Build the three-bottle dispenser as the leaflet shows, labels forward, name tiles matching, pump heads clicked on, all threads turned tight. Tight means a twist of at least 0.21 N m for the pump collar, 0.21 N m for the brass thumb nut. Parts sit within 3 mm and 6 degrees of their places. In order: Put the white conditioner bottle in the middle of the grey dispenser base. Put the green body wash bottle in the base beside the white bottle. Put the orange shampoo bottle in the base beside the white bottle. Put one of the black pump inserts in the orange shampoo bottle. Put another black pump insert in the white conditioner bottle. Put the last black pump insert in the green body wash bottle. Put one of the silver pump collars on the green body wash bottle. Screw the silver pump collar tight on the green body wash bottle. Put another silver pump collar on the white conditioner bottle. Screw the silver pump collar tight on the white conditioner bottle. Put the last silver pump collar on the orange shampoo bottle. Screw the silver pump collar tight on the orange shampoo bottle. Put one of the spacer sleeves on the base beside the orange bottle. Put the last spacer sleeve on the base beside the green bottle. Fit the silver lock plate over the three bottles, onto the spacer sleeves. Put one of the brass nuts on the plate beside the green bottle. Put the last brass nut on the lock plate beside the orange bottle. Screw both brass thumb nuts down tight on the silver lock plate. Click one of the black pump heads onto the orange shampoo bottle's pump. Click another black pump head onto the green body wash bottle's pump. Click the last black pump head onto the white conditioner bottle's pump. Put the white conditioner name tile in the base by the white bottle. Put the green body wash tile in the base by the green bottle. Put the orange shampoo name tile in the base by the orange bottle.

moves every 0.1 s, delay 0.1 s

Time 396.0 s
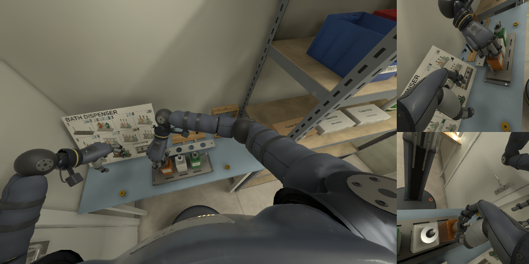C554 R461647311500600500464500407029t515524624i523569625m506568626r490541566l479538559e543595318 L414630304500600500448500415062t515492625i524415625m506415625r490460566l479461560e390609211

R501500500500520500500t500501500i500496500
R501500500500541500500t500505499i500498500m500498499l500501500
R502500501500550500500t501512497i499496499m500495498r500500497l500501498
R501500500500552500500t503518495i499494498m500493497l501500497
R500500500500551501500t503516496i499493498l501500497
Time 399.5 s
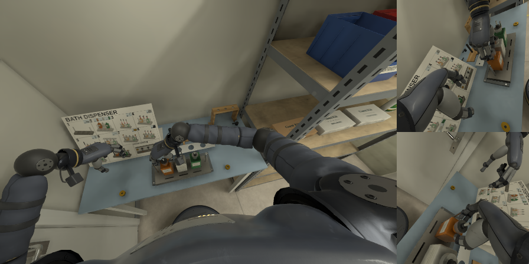C554 R461648312501600501404501472037t515521624i524573626m507573625r490539565l479539559e562603313 L414630304500600500448500415062t515492625i524415625m506415625r490460566l479461560e390609211

R499499499499449500500t500503500i500496500m500497500r500501501
R499499499499449500500t500504500i500494500m500495500
R499499499499451500500t500504500
R499499499499468500500t499504500i500495500m500495500
R500499499500490500500t499503500m500496500
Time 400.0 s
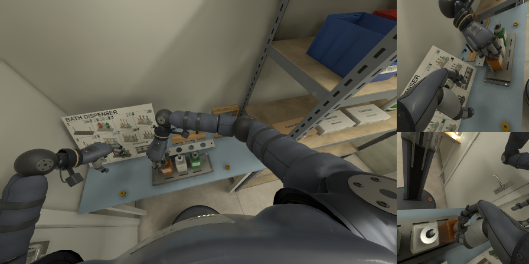C554 R460648311500600500463500407029t516524624i524568626m507569625r490540566l479539559e544593319 L414630304500600500448500415062t515492625i524415625m506415625r490460566l479461560e390609211

R502500500500517500500t499500500i500499500m499500500
R502501501500539500500t500506499i500497499m500498499
R502501501500550500500t502513497i499494498m500495498r500500497l500500498
R501500500500552500500t502517495i499492497m500493497l501500497
R500499500500550501500i499493498r500500497e533518485
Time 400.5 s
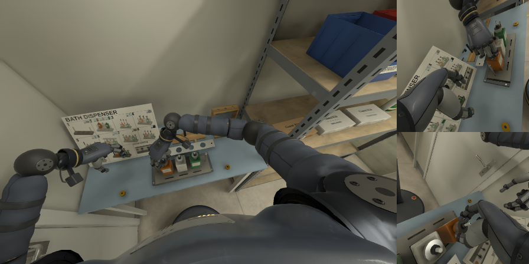C554 R461648312501600500420501440025t514526624i524565625m507567625r490540564l479539558e553597318 L414630304500600500448500415062t515492625i524415625m506415625r490460566l479461560e389609211

R499499499500549501500t503516496i499491498m499491497r500500497l501501497e523528476
R500500500500550500500r500500497
R501500500500551500500l500500498e503531468
R501500500501552500500m500492498r500500497l500500498
R500500500501552500500
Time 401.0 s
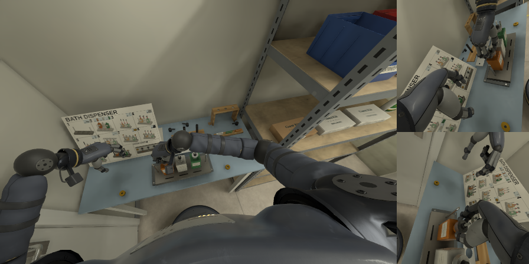C554 R461648312500600499405501530024t515527624i524565625m506566625r490540560l479539554e564610305 L414630304500600500448500415062t515492625i524415625m506415625r490460566l479461560e390609211

R500500500501552500500e473523470
R500500500501552499500r500501498l500501498
R500500500501552499500
R500500499500551499500e454511470
R500500498500535499500t503516495r499501499l500501499
